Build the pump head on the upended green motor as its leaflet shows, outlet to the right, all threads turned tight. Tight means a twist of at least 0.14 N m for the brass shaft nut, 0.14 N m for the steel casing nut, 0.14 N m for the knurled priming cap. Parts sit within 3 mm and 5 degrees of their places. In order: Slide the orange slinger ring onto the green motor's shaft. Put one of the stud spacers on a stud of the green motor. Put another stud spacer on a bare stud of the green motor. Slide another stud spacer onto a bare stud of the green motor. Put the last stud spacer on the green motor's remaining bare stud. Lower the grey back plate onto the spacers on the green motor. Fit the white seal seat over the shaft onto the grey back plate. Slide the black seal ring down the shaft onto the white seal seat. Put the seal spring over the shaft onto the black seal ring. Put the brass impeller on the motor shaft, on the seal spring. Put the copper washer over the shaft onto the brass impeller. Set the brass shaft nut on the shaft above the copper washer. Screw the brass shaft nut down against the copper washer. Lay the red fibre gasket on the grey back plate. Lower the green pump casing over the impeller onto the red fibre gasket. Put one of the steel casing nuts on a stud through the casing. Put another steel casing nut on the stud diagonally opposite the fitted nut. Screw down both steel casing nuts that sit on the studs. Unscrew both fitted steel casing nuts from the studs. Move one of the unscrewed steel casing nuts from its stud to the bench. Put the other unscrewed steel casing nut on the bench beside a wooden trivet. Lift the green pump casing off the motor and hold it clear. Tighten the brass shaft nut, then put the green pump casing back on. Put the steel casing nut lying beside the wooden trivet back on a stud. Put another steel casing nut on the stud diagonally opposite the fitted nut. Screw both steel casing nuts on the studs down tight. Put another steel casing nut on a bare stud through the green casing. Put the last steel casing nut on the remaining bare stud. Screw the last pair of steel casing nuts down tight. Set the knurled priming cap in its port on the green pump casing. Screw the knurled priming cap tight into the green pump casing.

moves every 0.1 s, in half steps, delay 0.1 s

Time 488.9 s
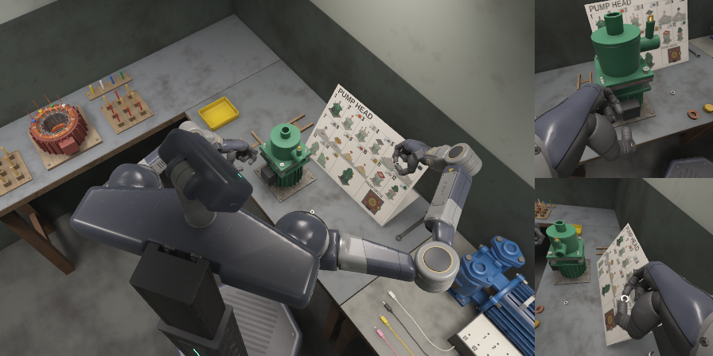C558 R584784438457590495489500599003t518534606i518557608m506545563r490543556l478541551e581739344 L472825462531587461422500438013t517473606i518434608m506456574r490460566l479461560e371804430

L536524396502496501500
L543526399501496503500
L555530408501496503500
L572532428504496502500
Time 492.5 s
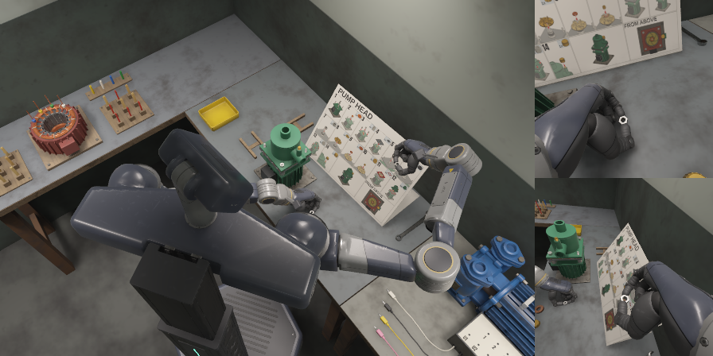C558 R584784438457590496489500599003t518534606i518557608m506545563r490543556l478541551e582739344 L527864440531590468429500430004t517468607i519441608m506456574r490460566l479461560e413817429

Lt500501499i500501499
Lt500497497i500504497m500500498r500499499l500500498
Lt501493496i501507496m500500497r500500497
Re503514503 Lt501492496i501507496m500500497l501500497
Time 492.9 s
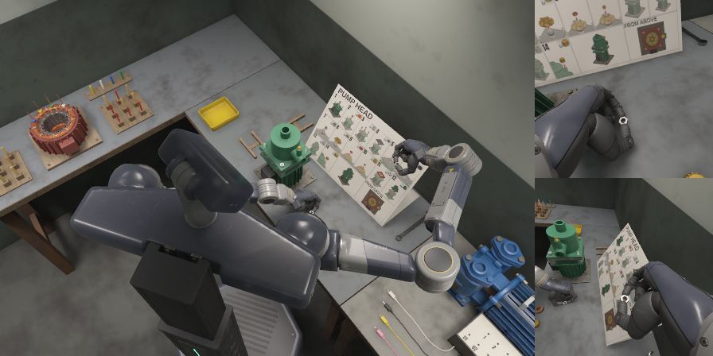C558 R584784438457590495489500599003t518534606i518557608m506545563r490543556l478541551e582739344 L527864440531590468429500430003t518467605i518443607m506456573r490460565l479461559e413817429

Re505534504 Lt501491497i502509496m500500497r500500497
Re506552507 Lm500500497r500500497l501499497
Re506556507 Li502510495m500500497r500500497e500496504
Re504556512 Lm500500497r500500497l500500498
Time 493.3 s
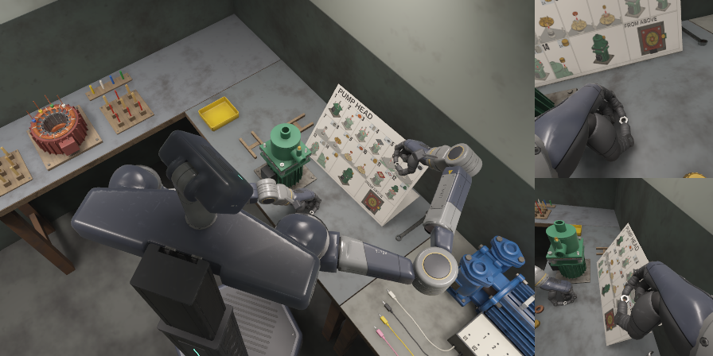C558 R584784438457590496489500599003t518534606i518557608m506545563r490543556l478541551e582746344 L527864440531590468429500430002t518466606i519443608m507456569r490460561l479460555e413818429

Lt501491496m500500497r500499497l500500498
Rt499508496e501516507
Lm500500497r500499498l500499498
hold
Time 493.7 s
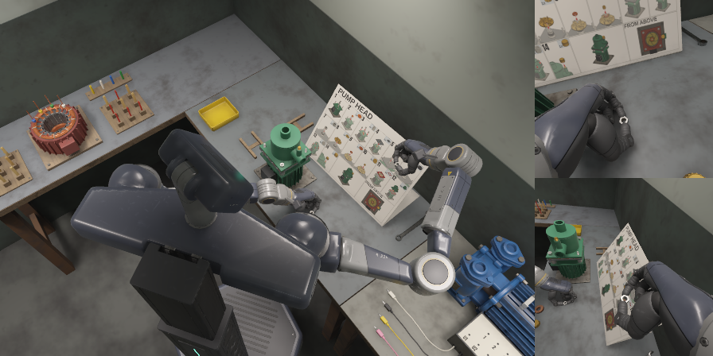C558 R584784438457590496489500599003t517534606i518557608m506545563r490543556l478541551e582754345 L527864440531590468429500430002t518466606i519443608m507456565r490459558l479460553e413817429

hold
R492468484 Lm500499499r499499499l500499499
R487436469
R482414458
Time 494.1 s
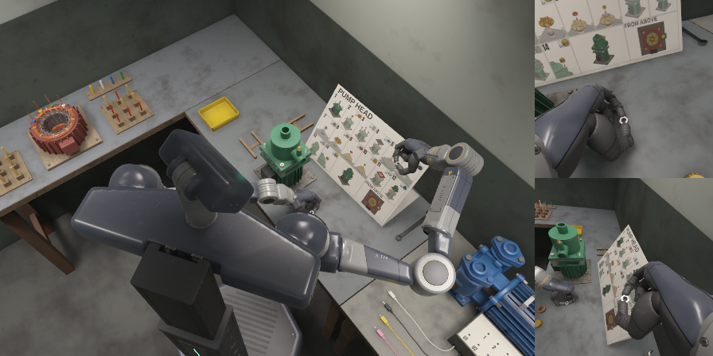C558 R583779436457590495489500599003t517534606i518557608m506545563r490543556l478541551e582752344 L527864440531590468429500430002t518466606i519443608m507455563r490458557l478459551e413817429

R481406456 Lr500498499
R482404454
R482404454
R481404456
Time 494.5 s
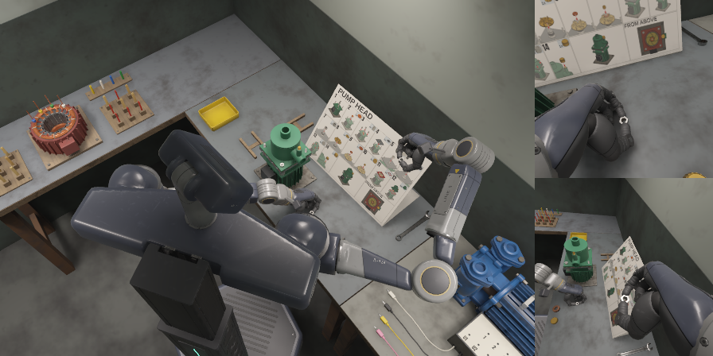C558 R579757425457590496489500599003t517534606i518557608m506545563r490543556l478541551e579740336 L527864440531590468429500430002t518466606i519443608m507455563r490457556l478459551e413817429

R481406456e490464487
R485422464e493474495
R487442473e500492504
R492468484e503502508
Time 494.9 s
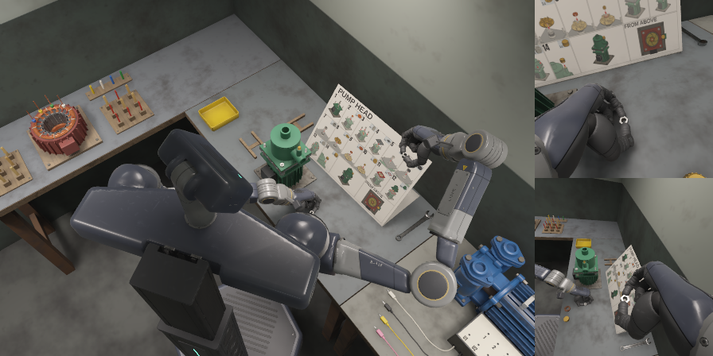C558 R577740418457590496489499599003t517534606i518557608m506545563r490543556l478541551e578734334 L527864440531590468429500430002t518466606i519443608m507455563r490457556l478459551e413817429

R496488494e504506506
Re502500505
hold
hold
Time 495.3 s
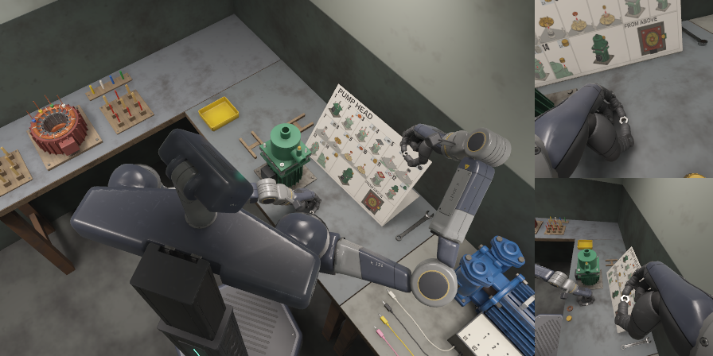C558 R576739417457590495489500599003t517534606i518557608m506545563r490543556l478541551e578735334 L527864440531590468429500430002t518466606i519443608m507455563r490457556l478459551e413817429

hold
hold
R495522507506496502500e499506493 L498464499
R491548516511492505500e500524489 L498428499
R487570523519490508500 L498406499
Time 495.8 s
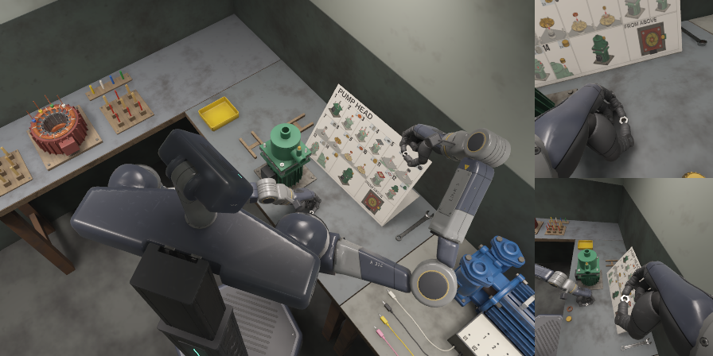C558 R576740418456590496488498599003t517534606i518557608m506545563r490543556l478541551e578735334 L527861440531590468429500430002t518466606i519443608m507455563r490457556l478459551e413817430

R480584528525488508500 L498398499
R470590531529488509500 L498392499e515474538
R460588534530488512500 L499392497e521468545
R450582534532492513500 L499392497e525464545
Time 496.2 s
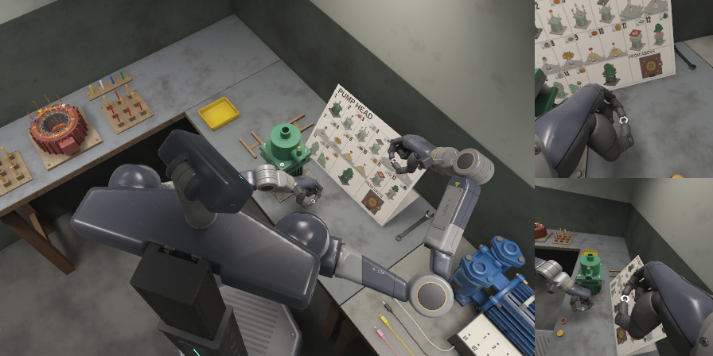C558 R572758424450586507480481596003t517534606i518557608m506545563r490543556l478541551e578752332 L527840440531590469429500430002t518466606i519443608m507455563r490457556l478459551e415813436

R443574535534494512500 L496394498e529462544
R438564535534498512500e464614503 L496392498e533458546
R435554538535502514500t501507496e452620511 L494394500500500500500e534454544
R435540538533506514500e446608511 L481398505500496500500e522458537
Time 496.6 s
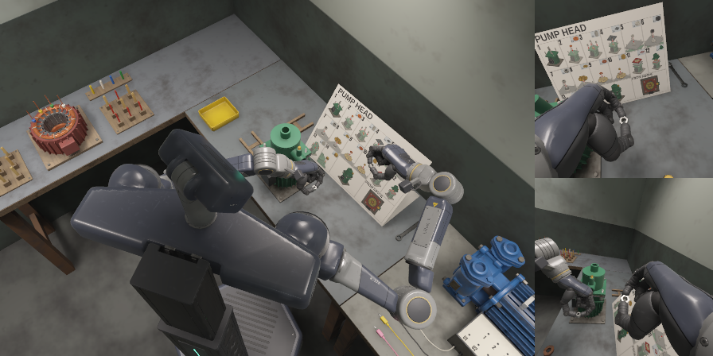C558 R560774433441577524478456587003t517534606i518557608m506545563r490543556l478541551e573776332 L527816440531590469429500430002t518466606i519443608m507455563r490457556l478459551e421805445

R436528536532510513500e442592509 L459410511500490500500e505466530
R439516538530514512500e440580510 L432438520500484500500
R443508539527516513500 L409466528500480500500
R447502541525520512500 L402486540500478500500
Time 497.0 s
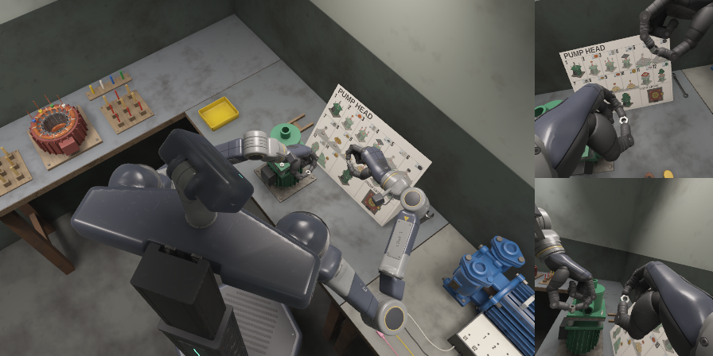C558 R547781443437562546490435575003t517534606i518557608m506545563r490543556l478541551e561797334 L519798443533590471434500425002t518466606i519443608m507455563r490457556l478459551e421799451

R452498543521524511500 L408496551500478500500
R466494540515528510500 L419500566499478502500
R478494539509528510500 L431500580499478502500e447508492
R487496538503528508500 L442500589499482502500e453500498
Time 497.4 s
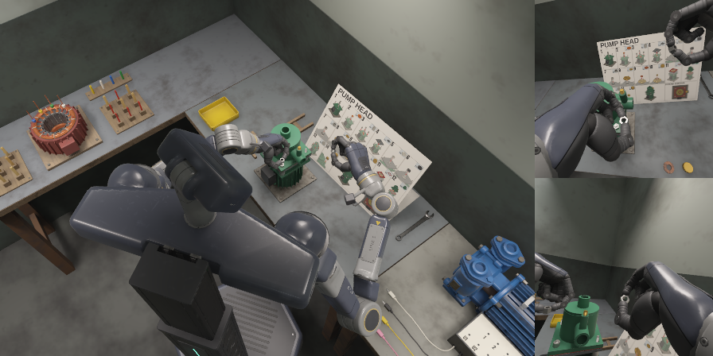C558 R537780453441548565508423564003t517534606i518557608m506545563r490543556l478541551e548809336 L499796454538590477448500415002t518466606i519443608m507455563r490457556l478459551e408804448

R492498536498528506500 L452502591500484500500e464498498
R498502532494524504500e529480499 L460512583500484500500e471504492
R498502525493520501500e501506520 L464522574500486500500e476508486
R500494522494516500500e451548551 L470528557502490501500e481512484
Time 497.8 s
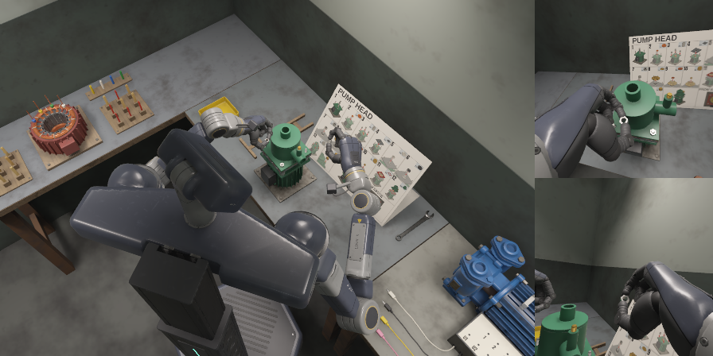C558 R536780461453546575524425561003t517534606i518557608m506545563r490543556l478541551e550808337 L489797473540590481459499409002t518466606i519443608m507455563r490457556l478459551e400804447

R501490518494512498500e419566573 L483530532502494501500e488514482
R504506510490510498500e405558576 L491530516500496500500e493514480
R508510507489510500500e413542571 L494528510e493514480
R507504509492508499500e430528567 L494530510500496500500
